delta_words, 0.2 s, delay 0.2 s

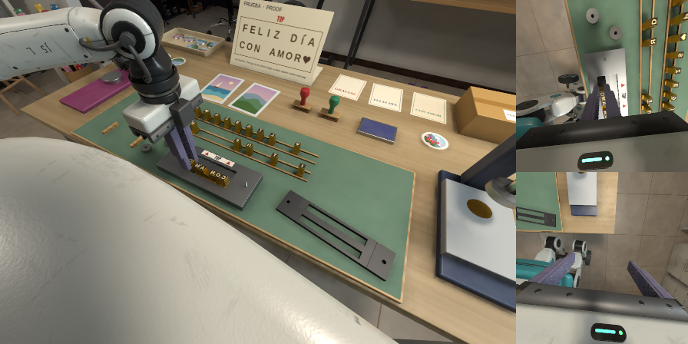R 390 140 -104, 0 100 0, 82 0 -58, 128. L -155 361 305, 0 100 0, 47 0 88, 13. Base. Head 35 53. Camera 1179, 0 80 60, 100 0 0

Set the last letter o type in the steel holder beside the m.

R right 0 L right 2 down 9 near 1 tipaway 0 close 5 B500500500
